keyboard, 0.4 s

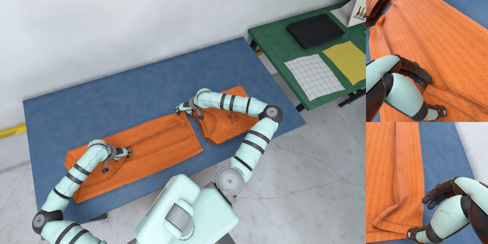R 63 940 464, 7 100 -3, -97 8 23, 44, tips 13 11 105, 18 68 105, 3 67 105. L -249 983 228, -21 97 -11, -85 -23 -47, 44, tips 13 -11 105, 18 -68 106, 3 -68 106. Base. Camera 1821, 6 91 41, 100 -6 0

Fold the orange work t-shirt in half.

R> a4 w6 i1 q7 j1 x1 L> d39 r26 s3 i2 e3 l3
